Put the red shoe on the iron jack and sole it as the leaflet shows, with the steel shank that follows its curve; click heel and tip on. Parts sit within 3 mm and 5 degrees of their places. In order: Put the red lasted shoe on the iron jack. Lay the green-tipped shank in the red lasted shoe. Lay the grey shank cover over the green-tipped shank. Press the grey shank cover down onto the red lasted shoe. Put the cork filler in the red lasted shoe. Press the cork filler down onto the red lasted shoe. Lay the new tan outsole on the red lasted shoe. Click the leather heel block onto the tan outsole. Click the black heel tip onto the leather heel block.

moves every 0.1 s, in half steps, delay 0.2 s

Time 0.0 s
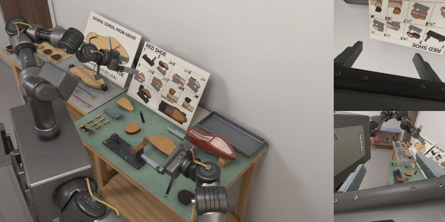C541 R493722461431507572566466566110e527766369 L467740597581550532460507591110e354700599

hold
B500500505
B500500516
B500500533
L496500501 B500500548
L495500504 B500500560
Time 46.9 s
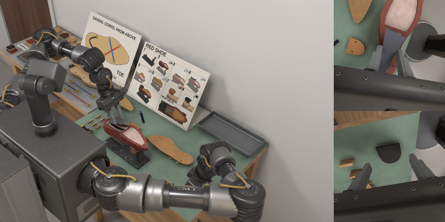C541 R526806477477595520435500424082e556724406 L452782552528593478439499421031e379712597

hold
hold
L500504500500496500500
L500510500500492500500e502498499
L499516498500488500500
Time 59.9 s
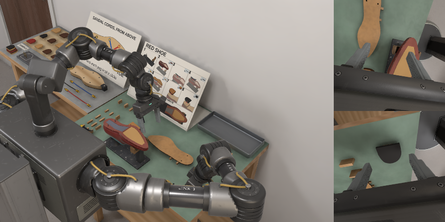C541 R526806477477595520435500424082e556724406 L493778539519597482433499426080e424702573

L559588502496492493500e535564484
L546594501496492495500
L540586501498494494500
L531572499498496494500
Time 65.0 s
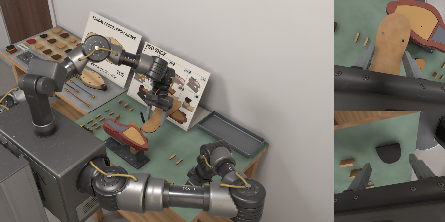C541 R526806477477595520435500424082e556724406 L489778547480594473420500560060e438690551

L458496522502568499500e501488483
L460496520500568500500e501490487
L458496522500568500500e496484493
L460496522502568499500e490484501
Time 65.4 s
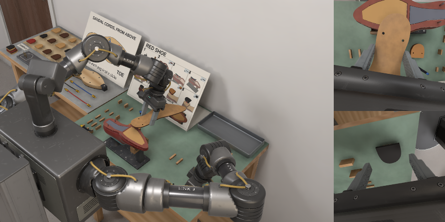C541 R526806477477595520435500424082e556724406 L481778551471595486456500590060e438686547

L460496522502568499500e486488510
L462498521500568500500e480488518
L463500523500568500500e477486523
L465502522500566500500e473488529
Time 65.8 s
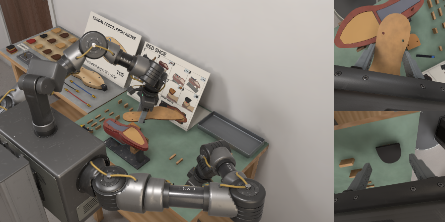C541 R526806477477595520435500424082e556724406 L473777556468595501501500600060e435684549

L466506520499564498500
L469514517498556501500
L475520513500546500500
L482522509500534500500e488506522
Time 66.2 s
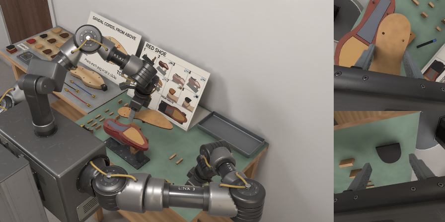C541 R526806477477595520435500424082e556724406 L466778560472595514544500590060e430681553

L490516507499522498500e489512526
L495512504498512499500e493512519
Le498506507
L500500500
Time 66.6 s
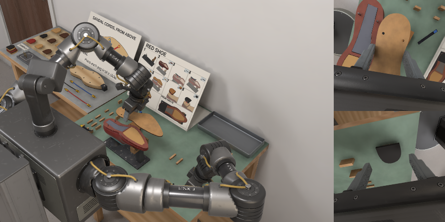C541 R526806477477595520435500424082e556724406 L464782561475595518559500581060e428682557

hold
hold
hold
L488500495
L475502486
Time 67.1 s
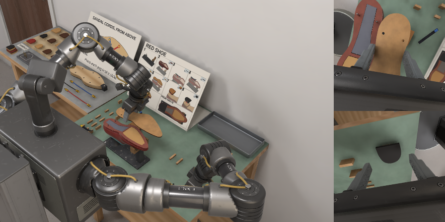C541 R526806477477595520435500424082e556724406 L464782561475595518559500581060e428682557

L462504477
L452504472
L450504471
L452506472
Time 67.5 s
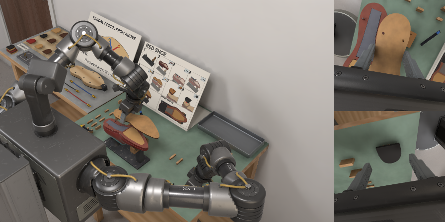C541 R526806477477595520435500424082e556724406 L459783559475595518559500581060e425681560

L465510479
L477516486
L490516494
L498516499
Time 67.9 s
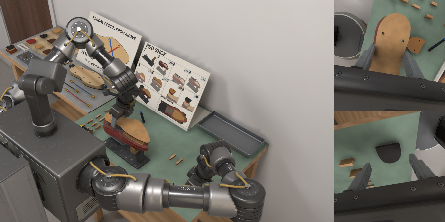C541 R526806477477595520435500424082e556724406 L450785554475595518559500581060e423681563

L500514500
L498514501
L498514501
L500516500
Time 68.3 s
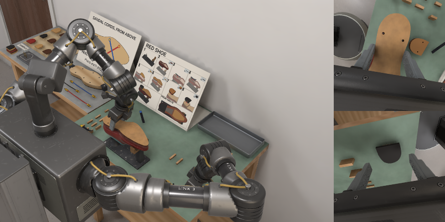C541 R526806477477595520435500424082e556724406 L450788553475595518559500581060e424683564

L500510500
L500504500
hold
hold
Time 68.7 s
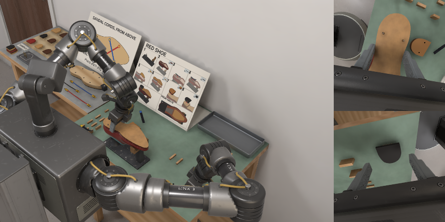C541 R526806477477595520435500424082e556724406 L449790553475595518559500581060e424685564

L500500500500502500518
hold
hold
hold
hold
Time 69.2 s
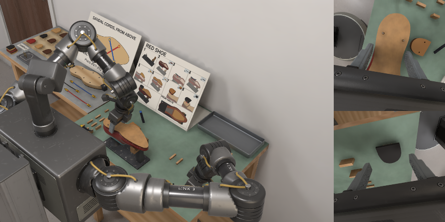C541 R526806477477595520435500424082e556724406 L450790553475595518560500580075e424685564

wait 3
L501490498500498500505
L505476496
L512454497501496498500
L514440498503490495500
L517442510502478491500
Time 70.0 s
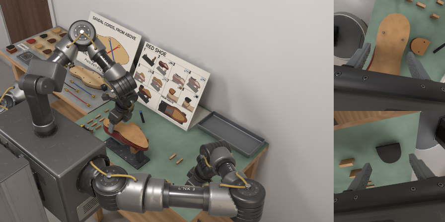C541 R526806477477595520435500424082e556724406 L450787553475595518559500581083e423682563

L517454522503464489500
L519474536504452484500
L519488545505444482500
L518498549503440480500e472510533
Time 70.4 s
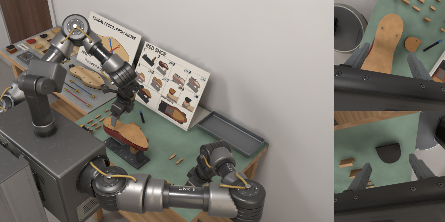C541 R526806477477595520435500424082e556724406 L454777555478596516544495590083e418677564

L518500549503438480500
L520502548501436481500
L519506546501438483500
L519518546500440485500
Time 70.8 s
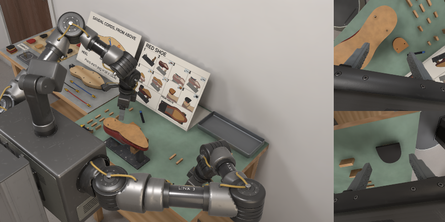C541 R526806477477595520435500424082e556724406 L458776565486598510502490599083e412680571

L519534545498442486500
L515564539496446487500
L512588536497452488500
L511598532497458490500
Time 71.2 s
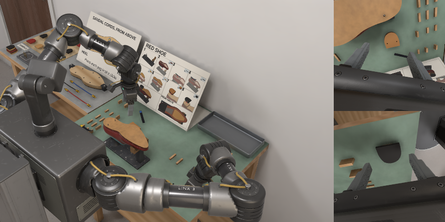C541 R526806477477595520435500424082e556724406 L462781574493600505461493592083e410689578

L512592528498466492500
L510576520498472494500
L506562515498478494500e503544512
L503542512499484496500
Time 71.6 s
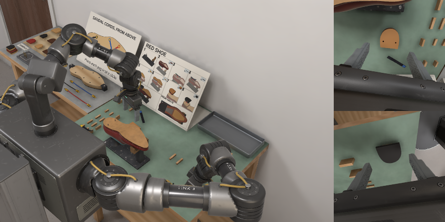C541 R526806478477595520435500424082e556724406 L464799580497600501437498578083e410704584

L502526506499492498500
L502510501499496498500
hold
hold
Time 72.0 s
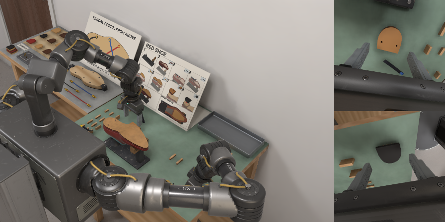C541 R526806477477595520435500424082e556724406 L465807582499600500430500571083e411708585

hold
L498508501
L498518501
L498534501
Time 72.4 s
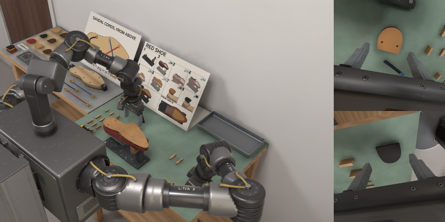C541 R526806477477595520435500424082e556724406 L465808582500600500430500571083e411708585

L500544500
L498548501
L500542500502502499500
L500532500
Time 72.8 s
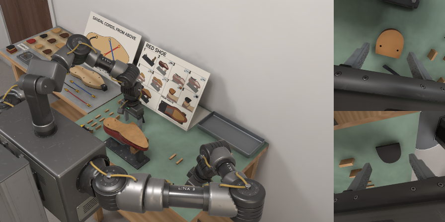C541 R526806477477595520435500424082e556724406 L465814582500600500430500571083e411712585

L500520500
hold
hold
L500500500
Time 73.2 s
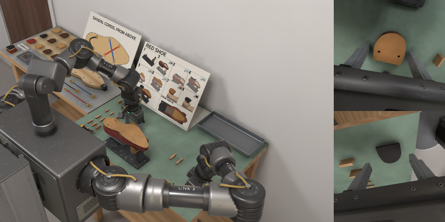C541 R526806477477595520435500424082e556724406 L465820582500600500430500572083e413717586

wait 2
L500500500500500500460
L500500500500500500460
L499500498500500500460
L499500498500500500460
L500500500500500500490
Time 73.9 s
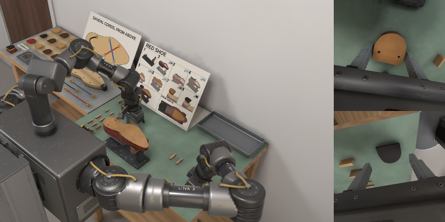C541 R526806477477595520435500424082e556724406 L465820582500600501430500572062e413717586

L500500500500500500490
L500492500500500500490
L500482500
L498464501
L498446499500502500500
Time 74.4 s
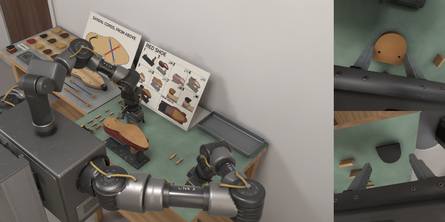C541 R526806477477595520435500424082e556724406 L465819582500600500430500572062e412716586

L493426496500512500500
L487410489500526500500
L479398485500542500500e469412492
L472390481498554501500
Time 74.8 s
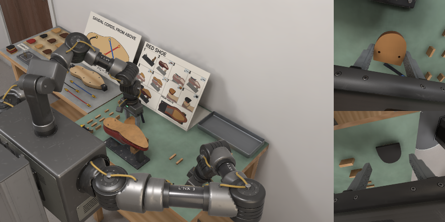C541 R526806477477595520435500424082e556724406 L463806581500600501436500577062e409707586

L467392478499564502500
L466402474499568502500
L466426474500570500500
L464452477500570500500
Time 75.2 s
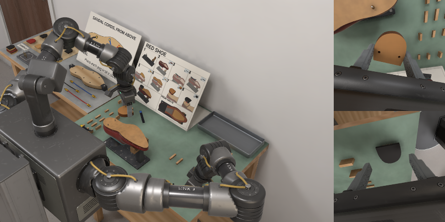C541 R526806477477595520435500424082e556724406 L457785577500600501472500596062e401689583

L464476475498568501500
L464490477499568502500
L466498476500566500500
L469500478500564500500e480482497
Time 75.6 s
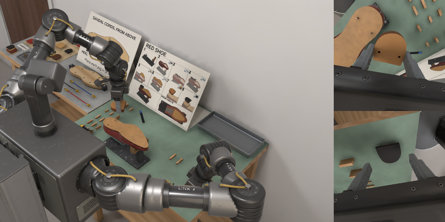C541 R526806477477595520435500424082e556724406 L450778572500600500519500598062e395682582

L471502479500558500500
L475504484500548500500
L482506487500534500500
L487504491498522501500
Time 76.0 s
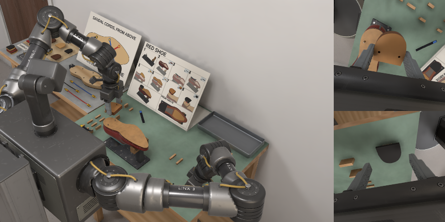C541 R526806477477595520435500424082e556724406 L445779568501600501556499583062e391680582

L495502495498512501500
hold
hold
hold
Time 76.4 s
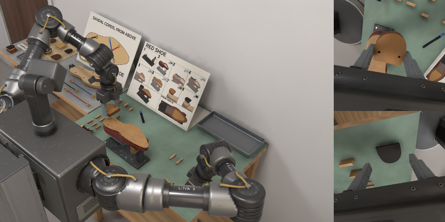C541 R526806477477595520435500424082e556724406 L443779567501600500565500576062e390680583

hold
L498500501
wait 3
L501502489502502499500
L502504479
L503508466
L503512458
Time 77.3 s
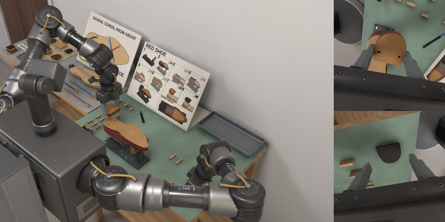C541 R526806477477595520435500424082e556724406 L443780566501600500565499576062e391680582

L502514464
L501516475
L501516487
L499516496
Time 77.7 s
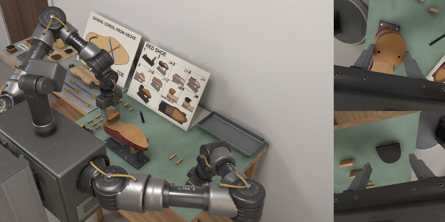C541 R526806477477595520435500424082e556724406 L444782559501600501565499576062e395681581

L498514501
L498512501
L500514500
L500516500
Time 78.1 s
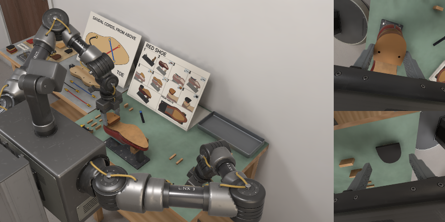C541 R526806477477595520435500424082e556724406 L443785558501600500565499576062e396683582

L500516500
L500514500e510502497
Le507500496
hold
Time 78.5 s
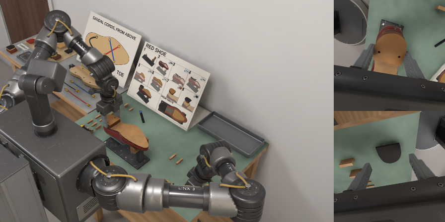C541 R526806477477595520435500424082e556724406 L443788558501600500565499576062e398684582

hold
hold
hold
L500506500
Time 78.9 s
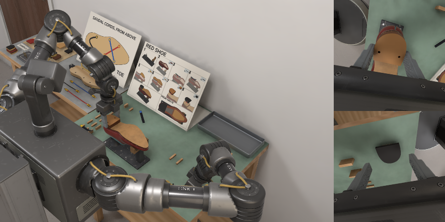C541 R526806477477595520435500424082e556724406 L443788558501600500565499576062e398684582

L500504500
L500500500
L500498500
hold
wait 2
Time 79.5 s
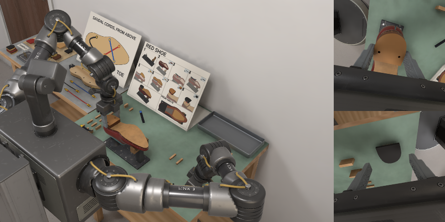C541 R526806477477595520435500424082e556724406 L443788558501600500565499576062e398684582

L500498500501500502519
hold
hold
hold
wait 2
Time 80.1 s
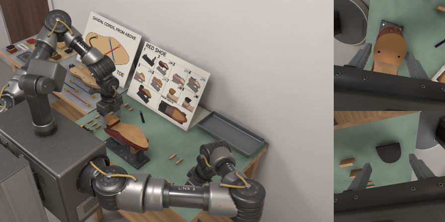C541 R526806477477595520435500424082e556724406 L444788558500600500565500576081e398684582

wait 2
R496508501 L500488500
R495516504 L498472501501500498500
R490530507 L490450509
R488542510 L477438521505500495500
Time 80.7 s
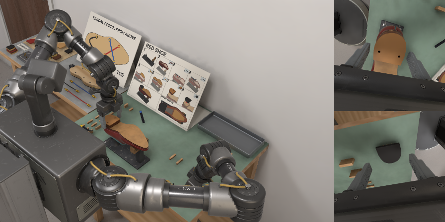C541 R526807478477595520435500424082e556725407 L444786558500600501565500576081e397682581

R486544510 L454442544507500490500
R488542508 L433452563510500483500
R491530507502500499500 L419462575513500480500e356490520
R493518504 L414466578513500480500e346512521
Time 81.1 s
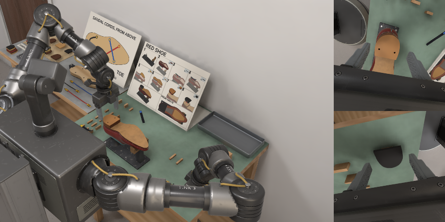C541 R524815479477595520435500424082e557730411 L438775564505600504565493575081e380676583

R497508503 L418468575513500482500e345534519
L422472570513500482500e351544511
L436478560512500484500
L450480550509500489500
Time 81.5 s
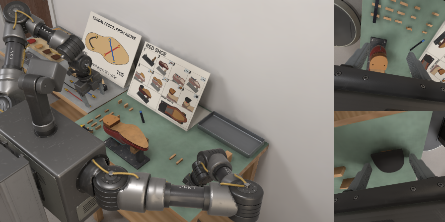C541 R523818480477595520435500424082e557731411 L423769577518598512564479574081e356678586

L466486533506500492500
L479490521
L490496509
L497498503502500499500
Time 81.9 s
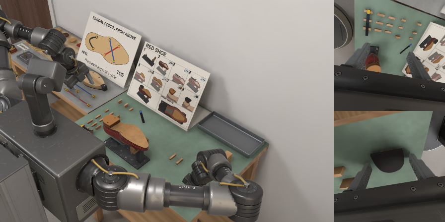C541 R523818480477595520435501424082e557731411 L412765587527594518561468572081e334686585

L500500500
hold
hold
R500500500500500500460
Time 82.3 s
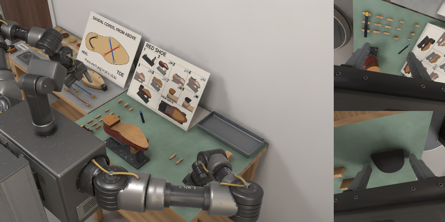C541 R523818480477595520435500424082e557731411 L411765588528594519561467572081e333687585

R500500500500500500460
R500500500500500500460
R499500498500500500460
R499500498500500500490
R500500500500500500490
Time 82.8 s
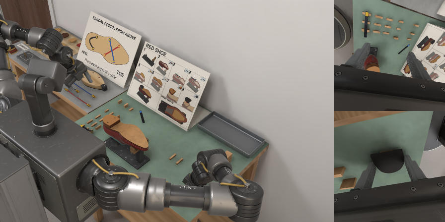C541 R523818480477595520435500424061e557731411 L411765588528594519561467572081e333687585

R500492500500500500490
R500480500
R500468500
R499460502
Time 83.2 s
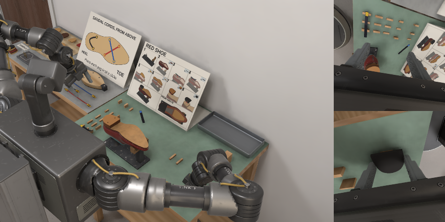C541 R523817480477595520435500424061e557730411 L411765588528594519561467572081e333687585

R489452512
R477442527
R459436547e500460560
R443436562e500454581
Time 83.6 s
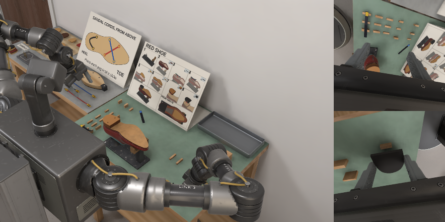C541 R522809481477595521435501424061e557726413 L411765588528594519561467572081e333687585

R435434572
R432434575
R431434578
R430434576
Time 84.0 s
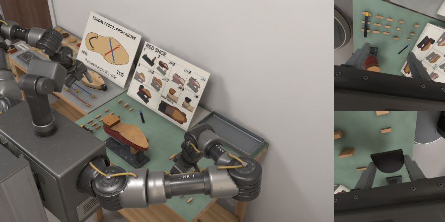C541 R511796494477595520435501424061e556717431 L411765588528594519561467572081e333687585

R431436578e468450599
R429438580e461446596
R426448583e452454601
R423462586e448470602
